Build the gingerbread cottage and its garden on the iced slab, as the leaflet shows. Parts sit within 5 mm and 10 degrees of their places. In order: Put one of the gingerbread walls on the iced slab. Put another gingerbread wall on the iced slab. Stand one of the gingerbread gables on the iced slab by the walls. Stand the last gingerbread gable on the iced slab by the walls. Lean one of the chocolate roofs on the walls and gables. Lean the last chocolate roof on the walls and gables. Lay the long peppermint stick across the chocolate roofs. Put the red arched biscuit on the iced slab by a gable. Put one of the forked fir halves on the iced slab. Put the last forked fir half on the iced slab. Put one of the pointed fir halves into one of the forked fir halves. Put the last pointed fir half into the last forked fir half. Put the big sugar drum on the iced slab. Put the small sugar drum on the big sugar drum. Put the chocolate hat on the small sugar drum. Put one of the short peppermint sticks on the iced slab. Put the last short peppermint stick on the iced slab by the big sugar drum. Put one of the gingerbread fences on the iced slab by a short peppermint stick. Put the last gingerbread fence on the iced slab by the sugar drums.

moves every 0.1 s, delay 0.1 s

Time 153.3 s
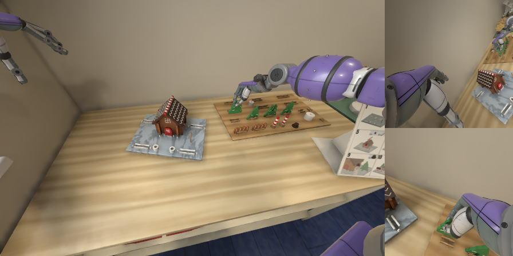C546 R547593386466594493481500598000t515538623i516556624m506544565r490541557e600532300 L404533341511597524461526412096t515512623i521394624m504394625r487393622e394535249

R456467499500504500500r500502499
R451472499500504500500e483487516
R449480498500504500500
R447483498500504500500
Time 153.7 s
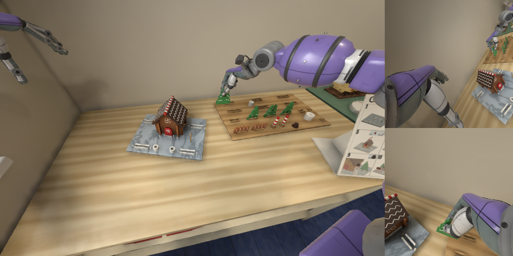C546 R529579386466594495487500599000t516538623i516556624m506545563r490543556e596527304 L404533341511597524461526412096t515512623i521394624m504394625r487393622e394535249

R446486498500505500500
R445485498500505500500
R444486498500505500500e463490521
R445487498500505500500e461489519
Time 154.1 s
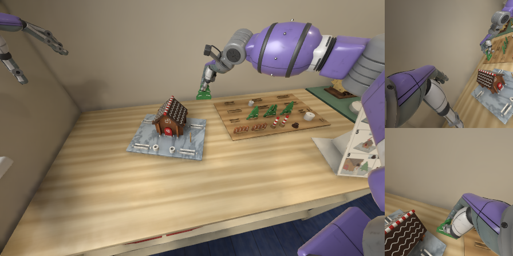C546 R506573385466594498493500600000t516538623i516556624m506545563r490543556e585524313 L404533341511597524461526412096t515512623i521394624m504394625r487393622e394535249

R446486498500505500500e458487517
R446487498500505500500
R446486498501505500500
R446488498500505500500
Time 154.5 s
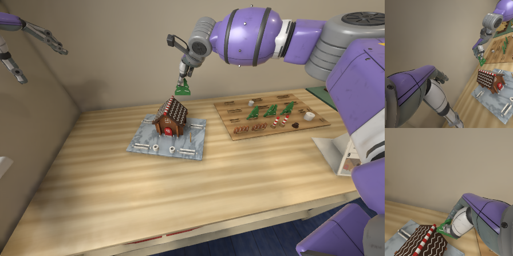C546 R482567384466594500501500600000t516538623i516556624m506545563r490543556e567519320 L404533341511597524461526412096t515512623i521394624m504394625r487393622e394535249

R446490498500504500500e449492506
R446494498500504500500
R445502498501505500500
R450514498501505500500
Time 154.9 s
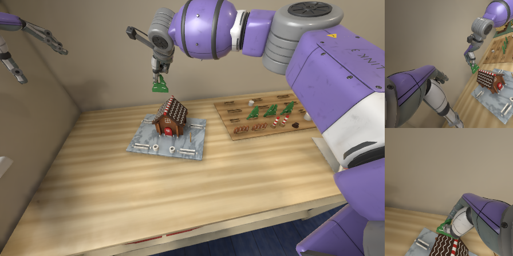C546 R459564383466594502507501600000t516538623i516556624m506545563r490543556e544516323 L404533340511597524461526412096t515512623i521394624m504394625r487393622e394535249

R456529498501504500500
R467541499501503500500e461521494
R480549499e474524495
R489553500e482528496
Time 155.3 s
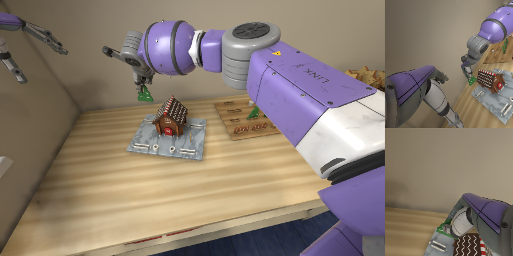C546 R442577382467594504513500599000t516538623i516556624m506545563r490543556e524523321 L404533341511597524461526412096t515512623i521394624m504394625r487393622e394535249

R496555500500501501500e487530497
R499552500
R501539500
R501527500
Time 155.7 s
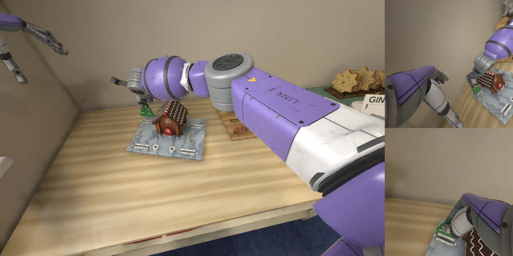C546 R441599382466594504514501599000t516538623i516556624m506545563r490543556e518535319 L404533341511597524461526412096t515512623i521394624m504394625r487393622e394535249

R501513500
R500505500
hold
hold
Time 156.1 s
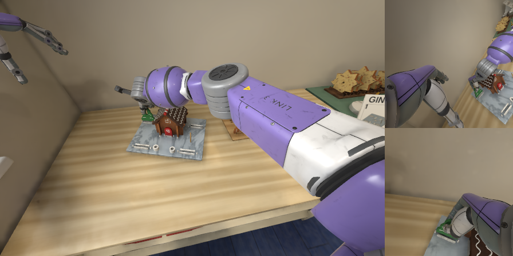C546 R441604382466594504514500599000t516538623i516556624m506545563r490543556e517539318 L404533341511597524461526412096t515512623i521394624m504394625r487393622e394535249

hold
R500500500501501498500
R500501499501502497500
R499504499501502498500
R500507500
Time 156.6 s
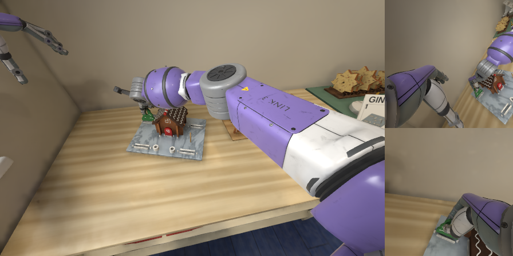C546 R441604382468595506515499599000t516538623i516556624m506545563r490543556e515539318 L404533341511597524461526412096t515512623i521394624m504394625r487393622e394535249

R501510500
R500509500
hold
hold
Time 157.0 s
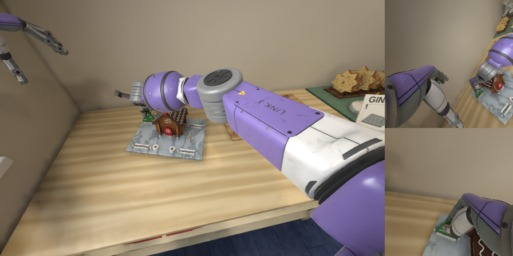C546 R441608382469595506516499599000t516538623i516556624m506545563r490543556e514542317 L404533341511597524461526412096t515512623i521394624m504394625r487393622e394535249

R500500500
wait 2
Rt500504499i500496499
Rt499500500i500499500
Rt500499500i500501500
Rt500498500i500502500
Rt501498500i500502500
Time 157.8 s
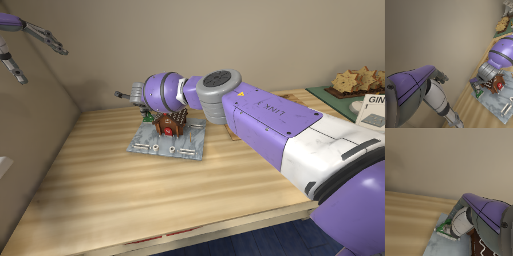C546 R441608382469595507516498599000t515536623i516557624m506545563r490543556e514542317 L404533341511597524461526412096t515512623i521394624m504394625r487393622e394535249

Rt500498500
Rt500498500i500502500m500500502r500499502
Rt499497500i499503500m500499505r500499505
R500495500t500497501i499504501m500499504r500499505
R500485500t500497501m500498505r500499505
R501471500t500494501i500505501m500498504r500499505e506479506
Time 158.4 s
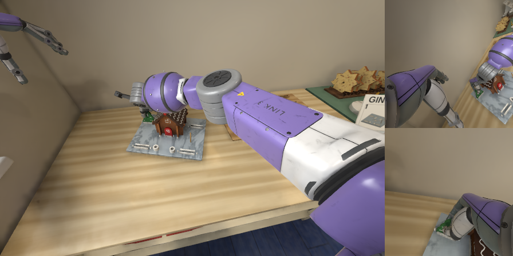C546 R441608382469595506516499599004t515533623i516561625m507544566r490542559e514541317 L404533341511597524461526412096t515512623i521394624m504394625r487393622e394535249

R503459500500500499500i500504500m500499504r500499504
R511454501500500498500r500499503
R524457502500499497500m500500502r500499502
R537463504500498496500m500501502
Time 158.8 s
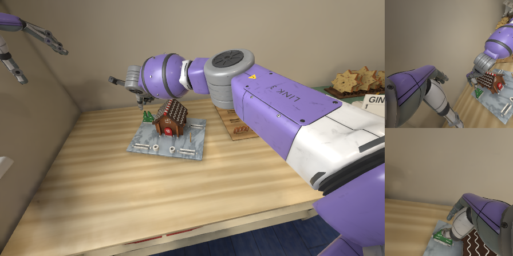C546 R443593382470595507516498599012t515527624i515566625m507542572r490541565e519532320 L404533341511597524461526412096t515512623i521394624m504394625r487393622e394535249

R547475504499497494500
R552486504499496493500e544483506
R554493505499496493500m500501501e545487503
R555498505499496493500e544490500
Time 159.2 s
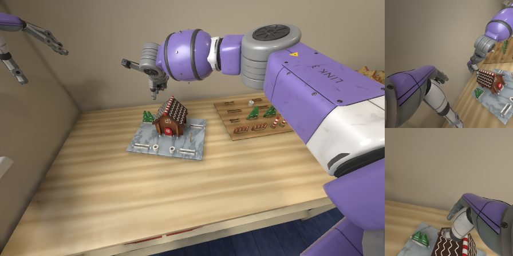C546 R458581384476597506513497599013t515526624i515567625m507543573r490540566e537523323 L404533341511597524461526412096t515512623i521394624m504394625r487393622e394535249

R556501505499496493500
R555502505499497493500
R555502505500497493500
R555502505500496493500e538497492
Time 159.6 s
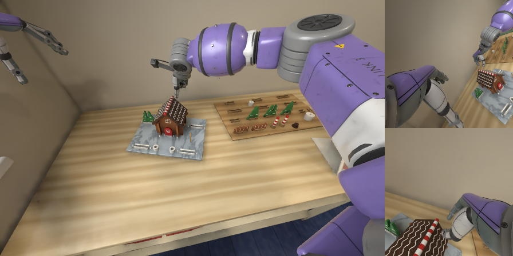C546 R485581386486599505506496600014t515526624i515567625m507544574r490540566e555520323 L404533341511597524461526412096t515512623i521394624m504394625r487393622e394535249

R555502505499496493500
R553502505499497493500
R555503505500497493500
R554502504500496493500e531500487
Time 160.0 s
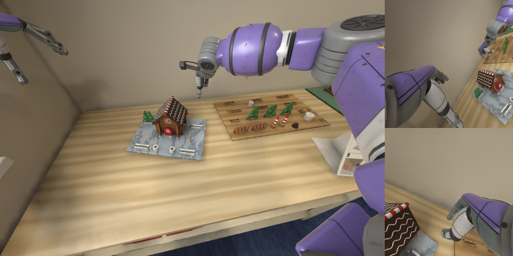C546 R508582388496600504501496600014t515526624i515567625m507544574r490540566e571520319 L404533341511597524461526412096t515512623i521394624m504394625r487393622e394535249

R555502504500497493500
R555502505500497493500
R555503505499497493500
R554502505500496493500
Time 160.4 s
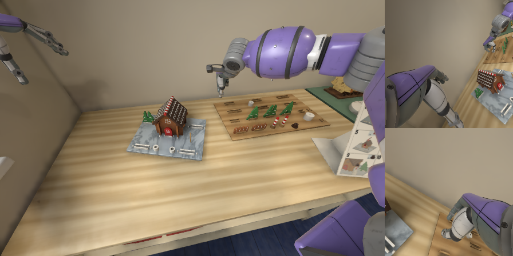C546 R532583390506600504495496600014t515526624i515567625m507544574r490540566e584521313 L404534341511597524461526412096t515512623i521394624m504394625r487393622e394535249

R554502504500496493500
R555502505500497493500e520501486
R556502505500497493500
R553502505500497493500
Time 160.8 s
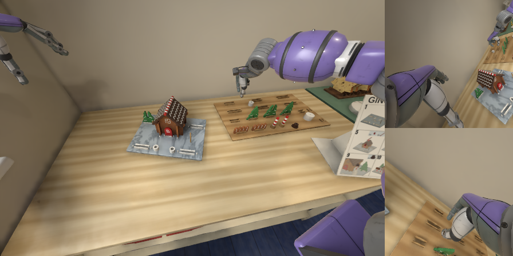C546 R552584392515599505490497599014t515526624i515567625m507544574r490540566e594523306 L404534341511597524461526412096t515512623i521394624m504394625r487393622e394535249

R554503504500497493500
R554505504500497493500
R555508504500496493500
R551512504500497493500
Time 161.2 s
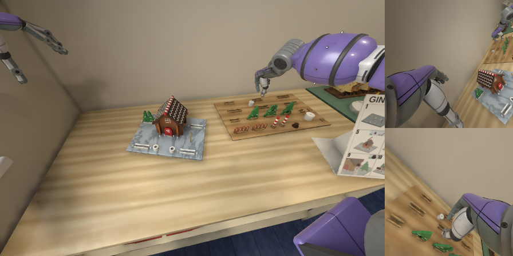C546 R579585394525597506484498599014t515526624i515567625m507544574r490540566e601525300 L404533341511597524461526412096t515512623i521394624m504394625r487393622e394535249

R546518504500497494500
R534522503500498496500
R516522501500499498500e498502502
R504516501e496500504
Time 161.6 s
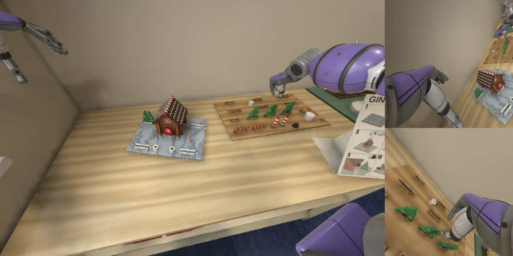C546 R598592396533594507480500598014t515526624i515567625m507544574r490540566e602528298 L404533341511597524461526412096t515512623i521394624m504394625r487393622e394535249

R500507501
hold
hold
hold
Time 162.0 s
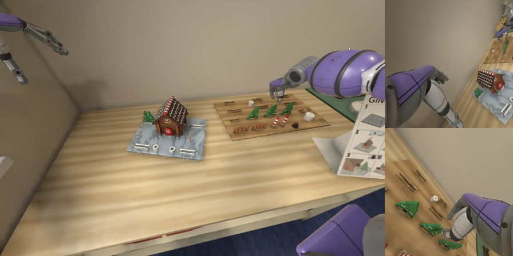C546 R599596396533594507480500598014t515526624i515567625m507544574r490540566e601528300 L404533341511597524461526412096t515512623i521394624m504394625r487393622e394535249

hold
R500508500
R500517500
R500524500
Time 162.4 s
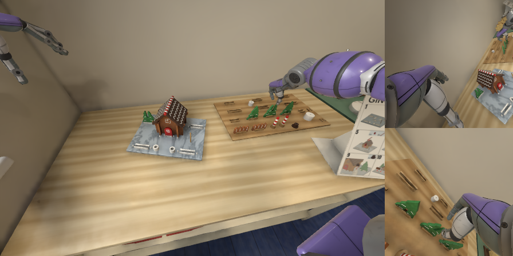C546 R600598396533594507480500598014t515526624i515567625m507544574r490540566e601528300 L404533341511597524461526412096t515512623i521394624m504394625r487393622e394535249

R499526500t500503500i500497500
R499522500i500498500
R500516500t501507498i501493498m500500498r500500498
R500507500t500501500i500499500m499500500r499500500
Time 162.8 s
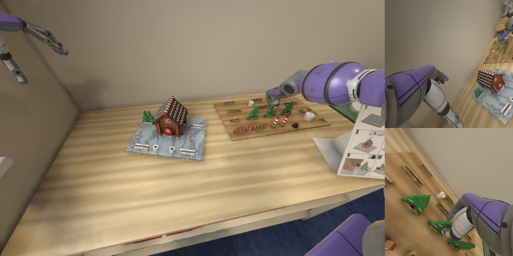C546 R599608396533594507480500598010t515529624i516565625m507544574r490540566e599531302 L404533341511597524461526412096t515512623i521394624m504394625r487393622e394535249

R500503500t500504499i500496499m499500500r500500499
Rt500506499i500494499m500500498r500501498
Rt500502501i500498501m500500501r500500501
Rt500501501i500499501
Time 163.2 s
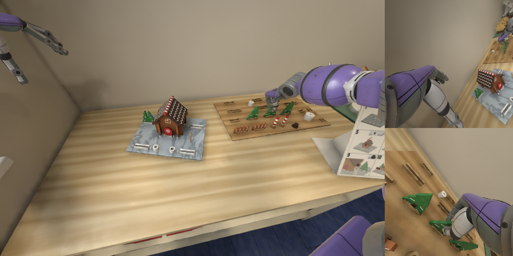C546 R599610396533594507480500598004t515533623i516561624m506544573r490540565e598532303 L404533341511597524461526412096t515512623i521394624m504394625r487393622e394535249

Rt499501501i500499501
Rt499504500i500495500
Rt500505500
Rt500505500i500495500
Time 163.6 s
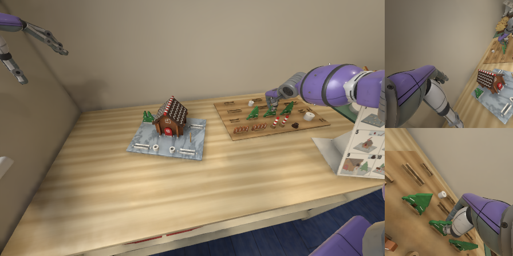C546 R599609396533594507480500598000t515536624i516558626m506544574r490540566e598532303 L404533341511597524461526412096t515512623i521394624m504394625r487393622e394535249

Rt501502499i501497499
Rt501506498i501493497m500500498r500500498
Rt501510496i502489495m500500497r500500497
Rt501511496m500500497
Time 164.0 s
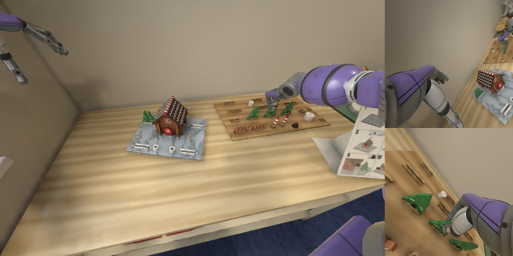C546 R599609396533594507480500598000t515537624i516556625m506544574r490540565e598532303 L404533341511597524461526412096t515512623i521394624m504394625r487393622e394535249

R500498500t501511496i502490496m500500497r500500497
R500489500m500500497r500500497
R499477500m500500497
R496463499m500500497r500501497
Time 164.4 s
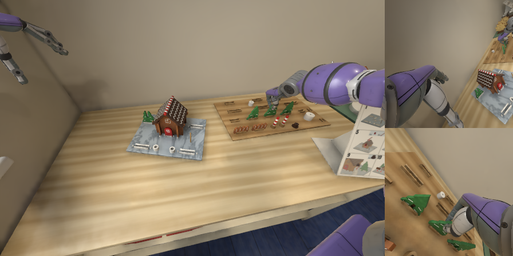C546 R599606396533594507480500598000t515538624i517556625m506544570r490540561e598531302 L404533341511597524461526412096t515512623i521394624m504394625r487393622e394535249

R491454498500501500500
R480453496500502500500m500500497r500501497
R468461493500503500500
R457473491500504500500m500500497r500501498
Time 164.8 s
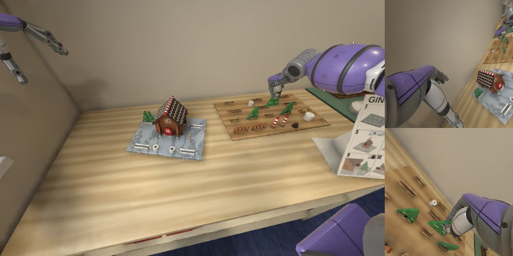C546 R593588395533594507481499598000t515538624i517556625m506544567r490541558e602528298 L404533341511597524461526412096t515512623i521394624m504394625r487393622e394535249

R450486490499505499500
R446497489499506499500m500501497r500501498
R446504489500506500500e483494517
R447509489500505500500e479494519
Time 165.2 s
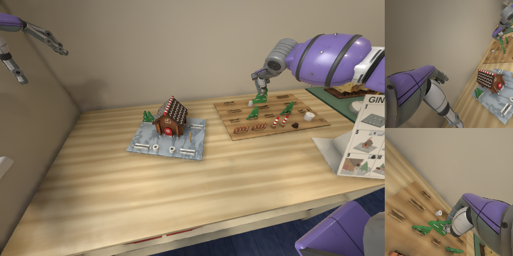C546 R572583390534594504489500599000t515538624i517556625m506545563r490542556e600525301 L404533341511597524461526412096t515512623i521394624m504394625r487393622e394535249

R447511489499505500500e475495521
R446512489499505500500e471496522
R446512489500505500500
R446511489500505500500
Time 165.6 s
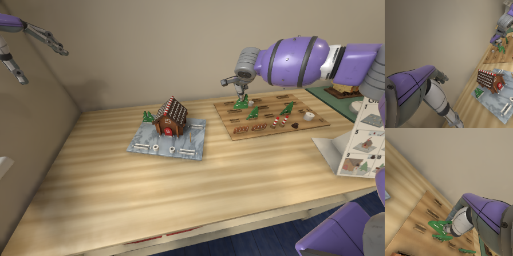C546 R550588386535594501497500600000t515538624i517556625m506545563r490543555e590524309 L404534341511597524461526412096t515512623i521394624m504394625r487393622e394535249

R447512488499505500500
R447511489500505501500e459502520
R446512489500505500500e456502518
R446511489500505500500e452503516
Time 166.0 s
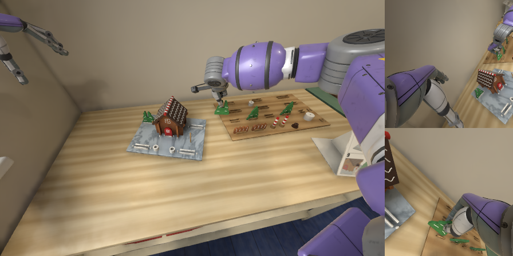C546 R530592381534594499503500600000t515538624i517556625m506545563r490543555e574524318 L404533341511597524461526412096t515512623i521394624m504394625r487393622e394535249

R446511488500505500500
R450513489500505500500
R455517490500504500500
R471518494500503500500
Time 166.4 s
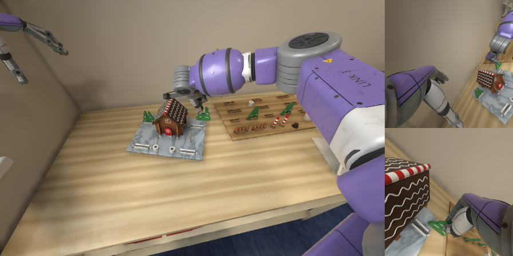C546 R505598375534594496512500599000t515538624i517556625m506545563r490543555e554527323 L404533341511597524461526412096t515512623i521394624m504394625r487393622e394535249

R489518498
R498512500
R500505500
hold
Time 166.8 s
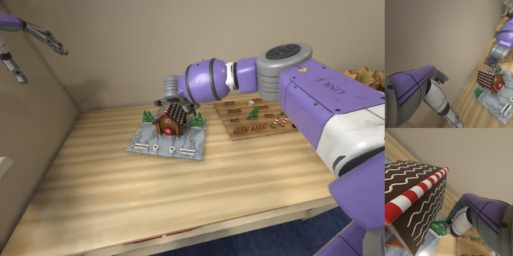C546 R500604374535594495514500599000t515538624i517556625m506545563r490543555e546532324 L404533341511597524461526412096t515512623i521394624m504394625r487393622e394535249

hold
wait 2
R500500500501501500500
R500500499502502500500
R500501499502503499500
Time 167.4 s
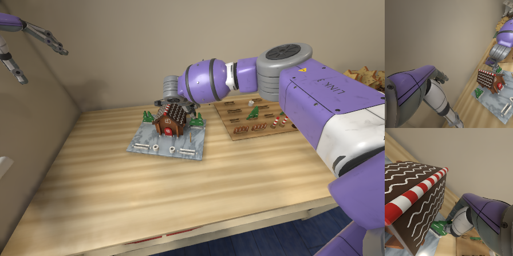C546 R500604374534594496514499599000t515538624i517556625m506545563r490543555e546532324 L404533341511597524461526412096t515512623i521394624m504394625r487393622e394535249

R500502499502504498500e492499500
R499502499502504498500
R499501499502503499500t502511497i501490497r500501500
R500504500
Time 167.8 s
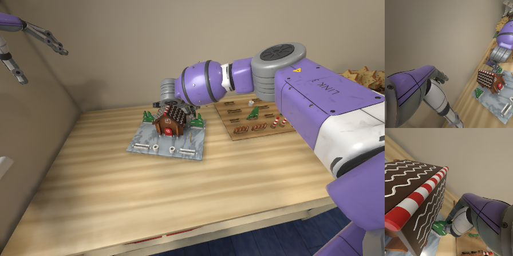C546 R500605374536593497519496598000t515538624i517556625m506545563r490543555e543532324 L404533341511597524461526412096t515512623i521394624m504394625r487393622e394535249

R500507500
R500509500
R500508500
R500506500
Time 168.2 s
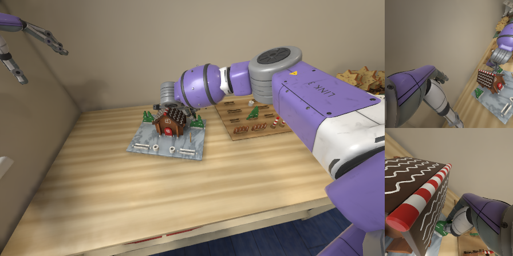C546 R500608374536593497520495598000t515538624i516556626m506545562r490543555e542533324 L404533341511597524461526412096t515512623i521394624m504394625r487393622e394535249

hold
hold
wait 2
Rt501505498i501494498
Rt501500500i500499500
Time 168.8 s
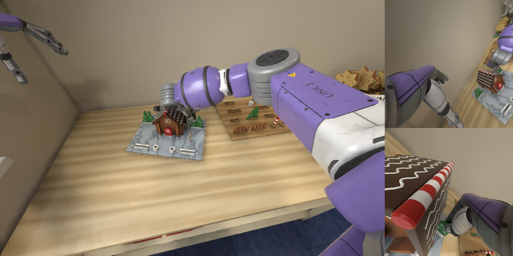C546 R500608374536593497520495598000t515538624i516556626m506545562r490543555e542534324 L404533341511597524461526412096t515512623i521394624m504394625r487393622e394535249

Rt500499500i500501500
Rt500499500i500502500
Rt500498500i500502500
Rt500498500i499503500
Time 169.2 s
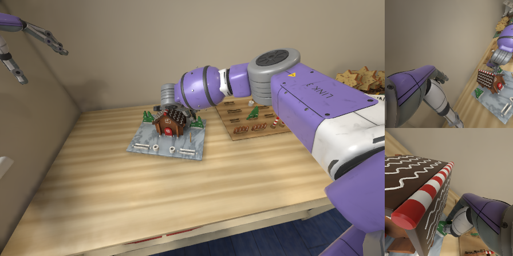C546 R500608374536593497520495598000t515536624i516558626m506545563r490543555e542534324 L404533341511597524461526412096t515512623i521394624m504394625r487393622e394535249

Rt500494500i499506500m500499504r500498504
Rr500497506
Rm500499508r500498507
Ri500501500m500500505r500499506
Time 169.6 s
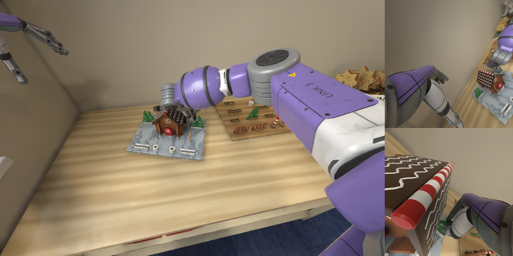C546 R500608374536593497520495598007t515531624i515563626m506544566r490541559e542534324 L404533341511597524461526412096t515512623i521394624m504394625r487393622e394535249

Rm500500503r500500504
Rm500500502r500500503
R500494500m500500502
R500484500m500500502
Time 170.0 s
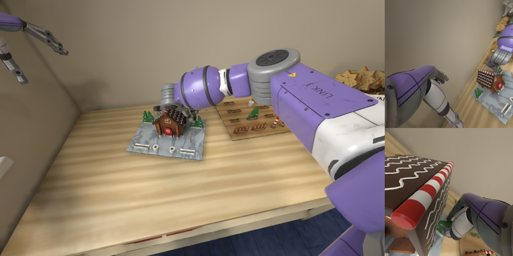C546 R500608374536593497520495598009t515530624i515564626m506544570r490541565e542534324 L404533341511597524461526412096t515512623i521394624m504394625r487393622e394535249

R506475502500499499500t501497500i500502500m500500502
R516472504499498498500m500500502
R531475507499496497500t500498500m500500502e528481499
R543486509499494495500e535486497
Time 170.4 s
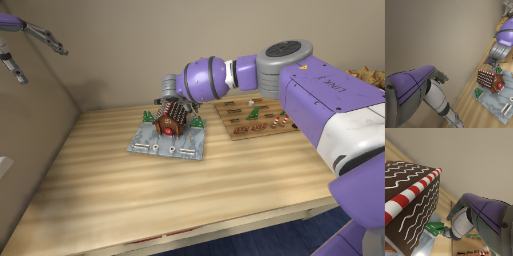C546 R503599375537593497519495598011t515528624i515566626m506543573r490541566e546529324 L404533341511597524461526412096t515512623i521394624m504394625r487393622e394535249

R551493511499492494500e541491494
R554496512499492494500e543493491
R554495512499492494500
R554496511499492494500
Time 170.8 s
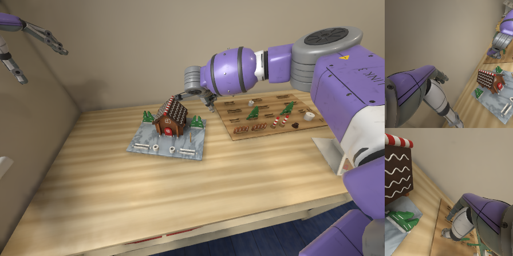C546 R523595379544590501508495600012t515527624i515566626m507543574r490541566e563524322 L404533341511597524461526412096t515512623i521394624m504394625r487393622e394535249

R553496512499492494500
R555496512499492494500e536499484
R555496512499492494500e533497483
R553496511499492494500e531500482
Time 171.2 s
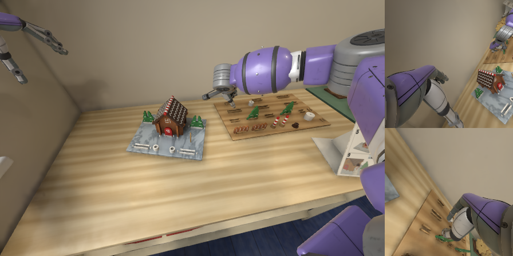C546 R544593384551586504497496600012t515527624i515566626m507543574r490541566e579524315 L404533341511597524461526412096t515512623i521394624m504394625r487393622e394535249

R552497511499492494500e530507481
R551497511499493494500e527508481
R543499509500494495500
R529503507500496497500
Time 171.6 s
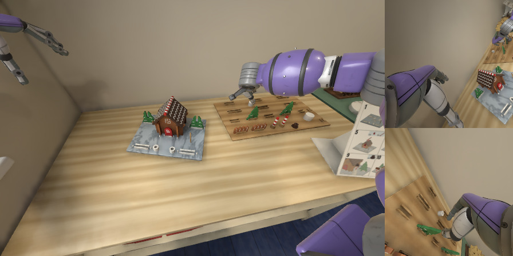C546 R569592390558581510484499599012t515527624i515566626m507543574r490541566e592526308 L404534341511597524461526412096t515512623i521394624m504394625r487393622e394535249

R516505504500498498500
R506503501500499499500
hold
R500500500
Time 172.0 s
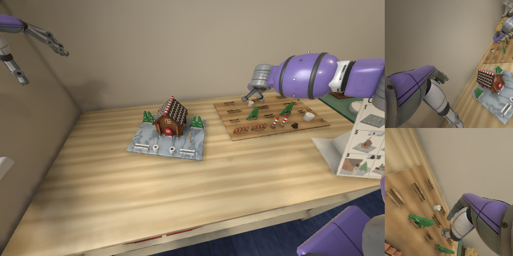C546 R577593392560579512480500598012t515527624i515566626m507543574r490541566e595527305 L404534341511597524461526412096t515512623i521394624m504394625r487393622e394535249

hold
hold
hold
R499508500500499500500
R499517500
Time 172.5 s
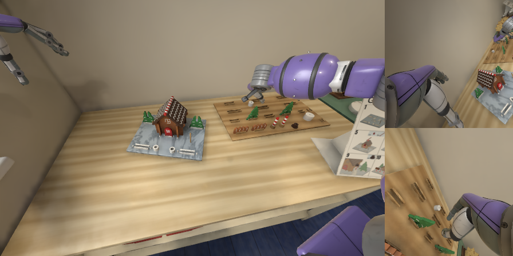C546 R577593392560579512480500598012t515527624i515566626m507543574r490541566e595527305 L404534341511597524461526412096t515512623i521394624m504394625r487393622e394535249

R499523500
R499526501t500503500i500497500
R500522500t500505499i500494499m500500499
R500515500t500502500i500497500m499500500
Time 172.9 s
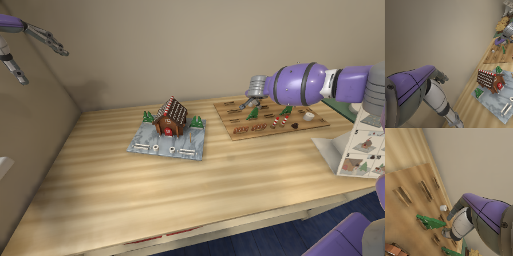C546 R577602392560579513479500598012t515528624i515566626m507543574r490541566e593530307 L404534341511597524461526412096t515512623i521394624m504394625r487393622e394535249

R500508500t500501500
Rm500500501
hold
Rt500502500i500496500
Rt500505500i500494500
